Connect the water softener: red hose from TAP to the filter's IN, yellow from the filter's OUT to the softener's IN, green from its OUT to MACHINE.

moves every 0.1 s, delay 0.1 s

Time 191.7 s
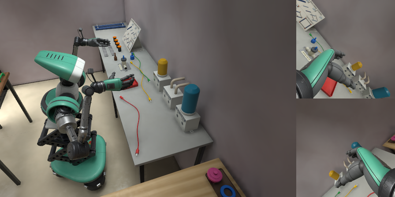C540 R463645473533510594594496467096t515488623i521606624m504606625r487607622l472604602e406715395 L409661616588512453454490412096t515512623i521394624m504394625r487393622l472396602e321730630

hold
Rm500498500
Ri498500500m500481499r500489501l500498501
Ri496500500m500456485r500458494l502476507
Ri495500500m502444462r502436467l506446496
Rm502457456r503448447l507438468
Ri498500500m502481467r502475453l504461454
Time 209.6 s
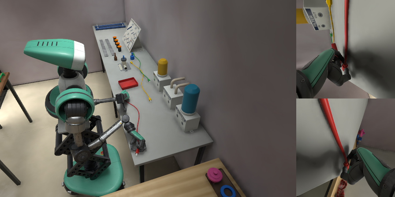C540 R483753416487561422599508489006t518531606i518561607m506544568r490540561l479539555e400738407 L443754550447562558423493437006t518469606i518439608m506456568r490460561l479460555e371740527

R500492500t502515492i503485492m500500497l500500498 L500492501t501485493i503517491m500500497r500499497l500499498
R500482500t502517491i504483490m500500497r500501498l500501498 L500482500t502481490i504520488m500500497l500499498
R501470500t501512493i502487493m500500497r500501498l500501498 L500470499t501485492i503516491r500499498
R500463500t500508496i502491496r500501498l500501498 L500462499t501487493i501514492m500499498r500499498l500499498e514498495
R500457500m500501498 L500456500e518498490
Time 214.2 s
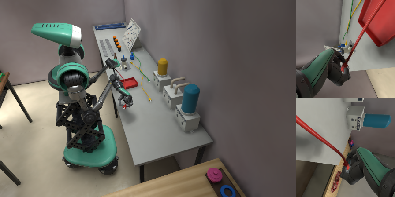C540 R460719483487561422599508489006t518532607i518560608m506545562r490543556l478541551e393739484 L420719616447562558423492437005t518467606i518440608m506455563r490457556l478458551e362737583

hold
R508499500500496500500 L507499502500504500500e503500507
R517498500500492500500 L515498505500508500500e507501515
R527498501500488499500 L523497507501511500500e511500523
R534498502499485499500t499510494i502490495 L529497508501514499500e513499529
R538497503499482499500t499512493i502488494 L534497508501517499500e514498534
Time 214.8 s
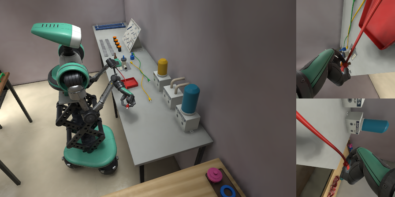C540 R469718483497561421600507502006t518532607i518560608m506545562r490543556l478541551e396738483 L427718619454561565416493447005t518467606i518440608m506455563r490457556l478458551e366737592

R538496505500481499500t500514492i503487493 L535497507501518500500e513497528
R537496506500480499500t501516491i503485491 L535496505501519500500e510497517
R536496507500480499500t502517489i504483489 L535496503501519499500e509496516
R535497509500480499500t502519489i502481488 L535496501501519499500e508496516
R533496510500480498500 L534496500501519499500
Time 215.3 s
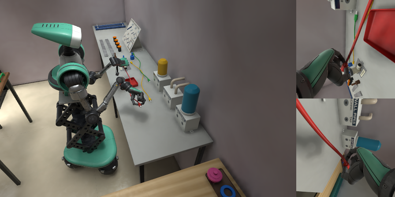C540 R491716487527560424592507538006t517532606i518561608m506545562r490543556l478541551e402736480 L449716622480559578402494480005t518467606i518440608m506455563r490457556l478458551e372735603

R531497511499480498500 L533496499500519499500
R530497512499480499500t502519488 L532496497501519499500e507495515
R528497513500480499500 L532496495501519499500e509491527
R527496513500480499500 L531496494501519499500e509488535
R525496514500480499500 L529497493500519499500e509486535
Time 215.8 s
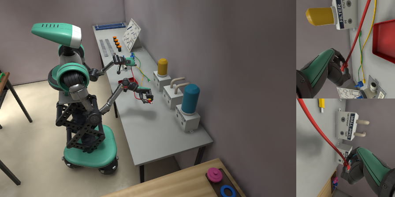C540 R506715494550558436576506565005t518532607i518561608m506545562r490543556l478541551e408733475 L465714621505558581401495510005t518467606i518440608m506455563r490457556l478458551e377731613

R523497514500480499500 L528497492500519500500e507488527
R520497514500480499500 L526497490501519500500e505491516
R518497514500480499500 L525497488501519499500
R516497515500480499500 L524497487500519499500
R515497514500481499500 L522497487500519499500
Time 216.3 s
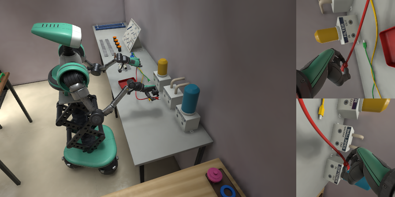C540 R518713502570557457549506587005t518532607i518561608m506545562r490543556l478541551e414729470 L480713616532556576409495542005t518467606i518440608m506455563r490457556l478458551e380726622

R513497514500481499500 L521497486501519499500
R511497514500480499500 L519497486501519499500
R509497513500480499500 L517497485501519500500
R508497512500480499500 L515497485501519500500
R506498511500481499500 L514497484501519500500
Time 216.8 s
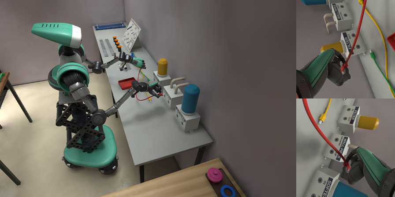C540 R524711511582555483516506599005t518532607i518561608m506545562r490543556l478541551e420724465 L492711607556555562428494570005t518467606i518440608m506455563r490457556l478458551e383722626

R504498511500481499500 L513497484500519500500
R502498510500481500500t502517489i504482489e510492498 L510498484500519500500
R501499509499480500500t502518488i504482488e510493500 L508500484501519499500
R500508508499481500500t501519488i504481488 L508511486501518499500
R501519507500483499500t500515491i503484491 L509522488500516500500
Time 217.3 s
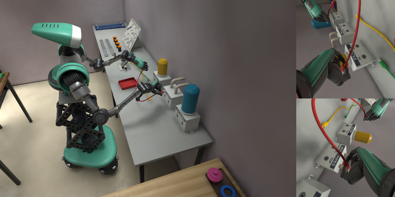C540 R526711517584553512481507598005t518532607i518561608m506545562r490543556l478541551e425720463 L498711598574553541456493589005t518467606i518440608m506455563r490457556l478458551e385719630

R504532505500488499500t500511493i502488493m500501499r500501499l500501499 L508533494500511500500
R505540504500494500500t500508495i501491495 L507538499
R504536502 L505535501
R503526502m500500501 L503525501
R502516501 L502514501
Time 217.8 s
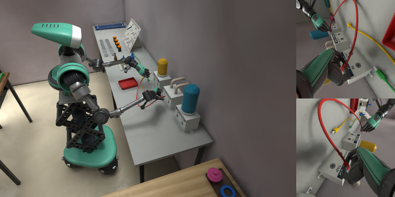C540 R528728520582553524468508594006t518532607i519561608m506546562r490544555l478542550e423722466 L502728596579553532467492594005t518467606i518440608m506455563r490457556l478458551e382721630

R501509500 L501508500
hold
R500501500 L499501500
hold
hold
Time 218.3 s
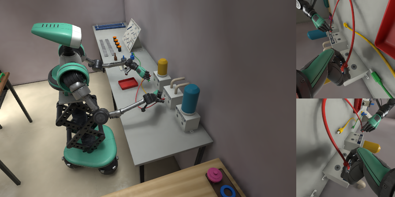C540 R529731520582553523468508594006t518532606i519561608m506546563r490544555l478543550e423723466 L503731596579553532467492594005t518467606i518440608m506455563r490457556l478458551e381721629

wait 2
R501504500499500503500 L502505499499501504500
R503508500498500507500 L503511499498501507500
R505513501496501511500 L505517499496501511500
R505515501495501513500 L506519499495502513500
R504514500496501513500 L505518498496502513500
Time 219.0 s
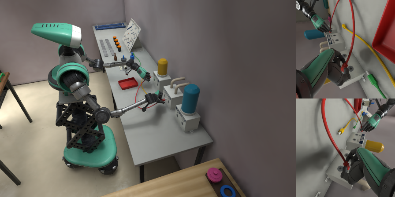C540 R530736521575563521467508594006t518532606i519561608m506546563r490544555l478543550e428719468 L504737596572563528470493595005t518467606i518440608m506455563r490457556l478458551e386719628

R503510500496501511500t501507496r500500501l501499501 L503515498497501511500
R503507501497500508500 L504509499497501508500
R505504502 L505505501
R505502502500500502500 L505502502499500502500
R503500501 L503501501
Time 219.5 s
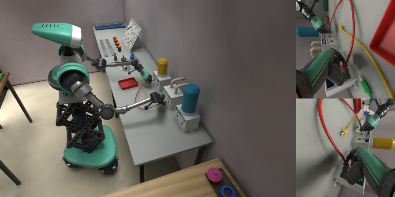C540 R532741521565574517467508594006t518532607i519561608m506546563r490543556l478542551e433716471 L506744595563574523473493596005t518467606i518440608m506455563r490457556l478458551e391716626

hold
hold
hold
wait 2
R501500500 L500500501t501483490
R502500501 L501501501
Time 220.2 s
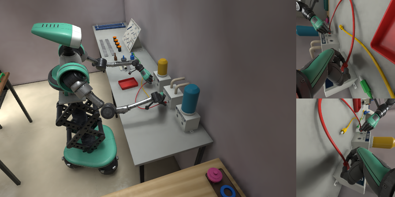C540 R533741521565574517467507594006t518532607i519561608m506546563r490543556l478542551e434715472 L507744595562575523473493596005t518467606i518440608m506455563r490457556l478458551e392715626

R502500501 L502501502
R503500501 L503500501
R503500501 L503498501
R504499501 L504497501
R504499502 L504497502
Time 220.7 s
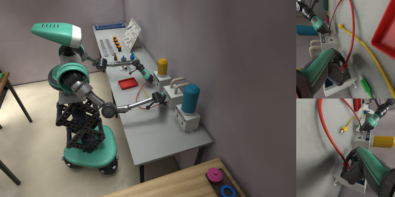C540 R535741522565574517467507594006t518532607i519561608m506546563r490543556l478542551e435714473 L509744596562575523473493596005t518467606i518440608m506455563r490457556l478458551e393714625

R504499502 L504498502
R505499502t500510495i501489494 L505498502
R506499502t501512494i502487493 L506498503
R506499502t501514492i503485491 L506498503
R505500501t500516491i503483490 L505498503
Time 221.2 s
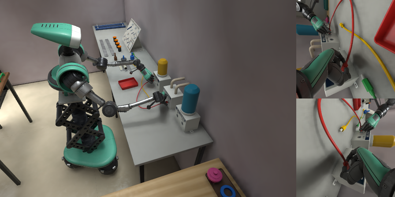C540 R536741523565574517467507594006t520532606i518561608m506546563r490543556l478542551e437713474 L510743596562575523473493596005t519467606i518440608m506455563r490457556l478458551e395713624

Rt501518490i504482489
Rt500519489i504481488
hold
hold
R505500501501500496500 L504499503501500496500
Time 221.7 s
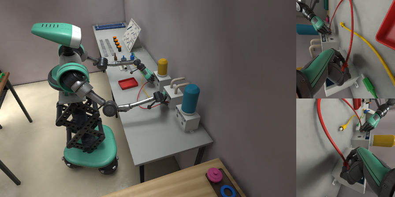C540 R537741523565574517467507594006t520532606i518561608m506546563r490543556l478542551e437713475 L511743596562575523473493596005t519467606i518440608m506455563r490457556l478458551e395713624

R507500502502500493500 L506500504502500493500
R508500502502500492500 L507500505503500492500
R510500503503501492500 L509499505503499492500
R510501503502501493500 L510500506502499493500
R508502502502500495500 L510500506501500494500
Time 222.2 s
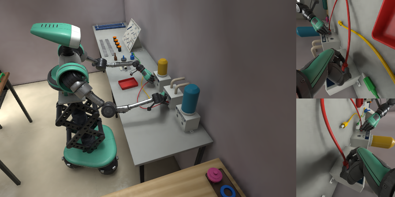C540 R539741523574564520468508594006t520532606i519561608m506546563r490543556l478542551e434716475 L512743597571565526472492596005t521467605i518440608m506455563r490457556l478458551e392715625

R507501501 Lt499483491
R506501501 L509499506501499498500
hold
hold
hold
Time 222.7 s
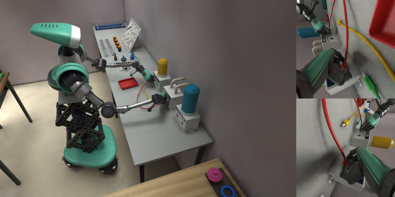C540 R539741523575563521468508594006t520532606i519561608m506546563r490543556l478542551e434716475 L512743597572564526472492596005t522467604i518440608m506455563r490457556l478458551e392716625

hold
hold
hold
R504500501t499516492i503483490 L506499504t499486494i503517490
R502500500t499507497i501492496 L503499502t499494498i501508497
R500500500t500499500i501500500 L501499500t500501500i499500500
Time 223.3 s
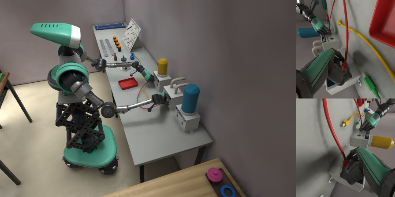C540 R539741523575563521468508594006t520532606i518561608m506546563r490543556l478542551e434716474 L512743597573563526472492596005t522467605i519440608m506455563r490457556l478458551e391716625

R497499499500500499500i500501500 L497499499i499499500
R491499498501500497500t500498500i500502500 L492499497500500497500t500502501i500498500
R486499496502500495500t500497501i499503500 L488499495501500495500t500503501i500498500
R483499495502500494500t500497501i500503500 L485497494502500494500t500503501i500498499
R484498496502500494500t500498499 L486495495502500494500t500503499
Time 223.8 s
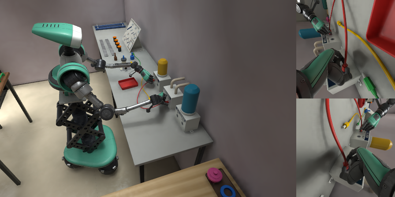C540 R535740522579558521468508595011t520529607i518564608m506546563r490543556l478542551e427721470 L508742595576558528471492595010t522470606i518437608m506455563r490457556l478458551e386720627

R491498498t499500499m500499505r500498503l500500503 L492497498t498501500i500498500m500501505r500502504l500501504
R497500499t498501499i499501500m500499506r500499503l500499503 Lt497500500i500499500m500502507r500501503l500501503
Rm500500506r500498506l501498506 Lt497500501m500502508r500502507l501502506
Rm500500506r500499503l500499504 L500500500t497500501m500500506r500500504l500500503
R500499500t499500500m500499505l500500503 Lm500499504r500500504l500500503
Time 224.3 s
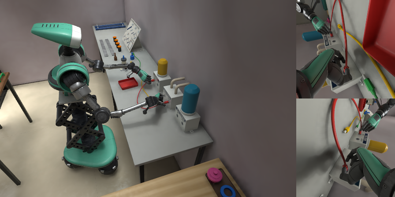C540 R532740521580556522469508595011t518529606i517565608m506545569r490541561l479540555e424723469 L506741595578556528471492595011t519472606i518435608m506457571r490459561l478460555e384721627

Rm500500502r500500502l500500502 Lr500500502l500500502
Rm500500502 Lm500500502r500500502
Rm500500502 Lm500500501
Rt500503500i500497500m500499502r500499503l501499502 Lt500497500i500503500r500501502l501501502
R501501500t500505500i501495500 L500500501t500498499i500502499
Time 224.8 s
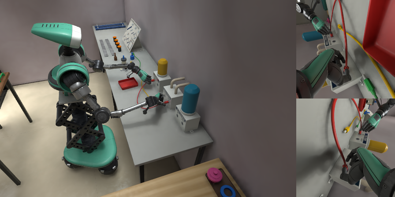C540 R532740521580556522469508595011t517529606i517566608m506544574r490541563l478540558e424722469 L506741595578556528471492595011t518472607i518435608m506457574r490459564l478460558e383721627

R501502500 L501501501t501491496i501508496m500500498r500501499l501500500
R501501500t500500499i500498499 Lt500496500i500503500m500500501r500500501l501500500
R502500500t501505497i501493496m500500498r500500499l500501498 L502500501t500495498i501505498m500500499r500500499l500500499
R506500501t500501501i500499500m500500501r500500501l500500499 L506500503t499503502i499499502m500500501r500500501l500500501
R509500503t501502499i501495498m500500499r500500499l500500499 L509500504t500501500i500502500
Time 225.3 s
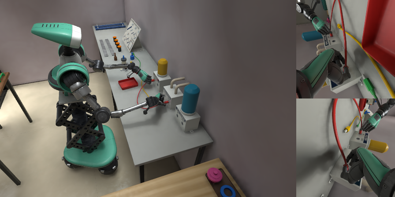C540 R533741521580555522469508595001t518534605i518559606m506543573r490540565l479539559e425722470 L507742595578556528471492595001t518465605i519441606m506457573r490460565l479461559e384721627

R512501504t500505498i501493498m500500497r500500497l500500498 L511501505t500494497i501508497m500500498r500500498l501499498
R514501504t500504498i501493497l501500497 L513502507t501492496i502510495m500500497r500500497
R517502504m500500497r500500497 L516502509t500496499i501506498m500500497
R519503504i501494499m500500497r500500497l501501498 L519503511t499496500m500500497r500500497l501500498
R520504504t498503499m500500497l500500498 L519505511m500500497r500500497l500500498
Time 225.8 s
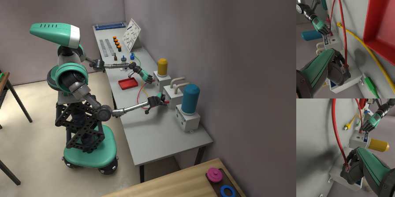C540 R535741522580556522468508594002t520534604i519559605m506543570r490540562l479539556e429720472 L510741596578556528472492596002t520465604i519441606m506457571r490460563l479460557e388718626

R521504504t498505499m500500497r500500497l500500498 L518506510m500500497l500500498
R522504504t498506499i500491499m500500497r500500497l500500498 L519506510t499495499i501507499m500500497r500500497l500500498
Rt498507498m500500497l500501498 Lm500500497l500499498
Ri501490498m500500497r499501498l500501498 Lt499494499i501508499m500500497r500499497l500499498
Rt498508498m500501498 Li501509499m500500497l500499498
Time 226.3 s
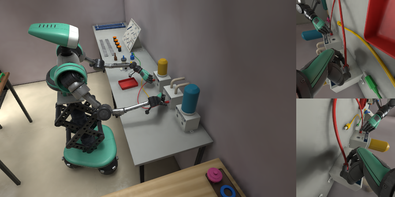C540 R536741522580556523468508594002t521534604i519560604m506543565r491540558l479540553e429720473 L510741597578556527472492596002t520465603i519440605m506457566r490460559l478460554e388718626

Rl500501499 Lt499493499m500499498r500499498l500499498
Rt498509498i501489499m500501499r500501499l500501499 Lt498493499r500499498
Ri501489498m500501499 Lm500499499
Rr500502499 Lm500499499r500499499
R520504504 L517506510r500498499
R512503503t497508498i501490499 L510504506
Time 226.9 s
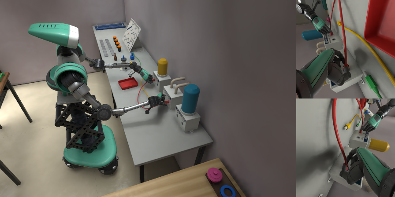C540 R536740522580555523468508594003t521534604i519559604m506545563r490542556l478541551e429720473 L510741597578556527472492596002t520465603i520440605m506455563r490458556l478458551e388718626

R502502501 L502502502e494506499
R496501500 L497501500
R493501499 L494501499
R494501499 L494501499t500493497i501508496
Lt501492496i501510495
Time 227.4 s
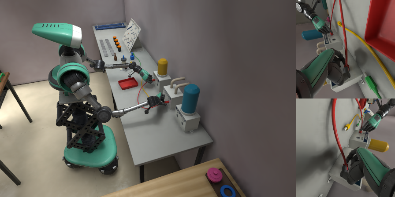C540 R534741522580555522469508595002t519534606i519557607m506545563r490542556l478541551e426722470 L509741596578556528471492595000t517464605i519442608m506455563r490457555l478458551e385721627

Rt501511495i502491496
Rt500508496i501492497r500501499
Rt500505498i501495498
Ri500496498 Lt502492497
hold
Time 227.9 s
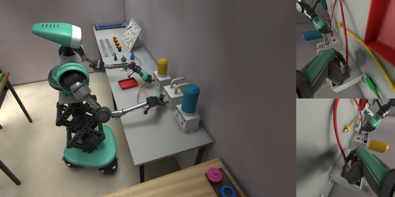C540 R533741522580556522469508595001t518535606i519556608m506545563r490543556l478541551e425722469 L508740596578556528471492595000t517463605i519444607m506455563r490457555l478458551e385721627

Rm500500501r500500501
Lt501494497i501507497
Rt500501499i500500499m500499503r500499502l500499501 L500501501t500498499i500502499
R501499500t500495500i499508500m500498507r500498506l501498506 L501501501t500501500i500499500
R501498500t499491500i498513500m500500508r500498508l501498507 Lt500502500i500498500
R499497500t499490501i498512500m500500506 L500499501t500503501i500498500
R496489499t499493502m500500505r500499505l500500504 L497491499t500504500i500497500
R493480499500501500500t500497500r500500502l500500502 L494483499500499499500t500507501i499493500m500501504r500501502l500501501
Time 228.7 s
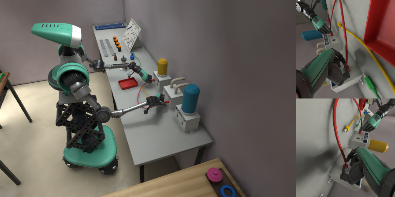C540 R533740522580556522469508595015t517526607i517568608m506544572r490541564l479539558e425722469 L508740596578556528471492595002t517465606i519442607m506455563r490457555l478458551e385721627

R489474501500506500500r500500501 L491475505500497500500t500509501i499489500m500501506r500502506l500500503
R488475504500511501500e490505497 L490473514500494500500t500508502r500502504l500501504
R492484508500515501500 L494480528499489500500t500505500i499495500m500500506r500503504
R496495511500518501500 L498492540498485500500m500500506r500501505l501502504
R497501512500519500500 L499499545498484500500
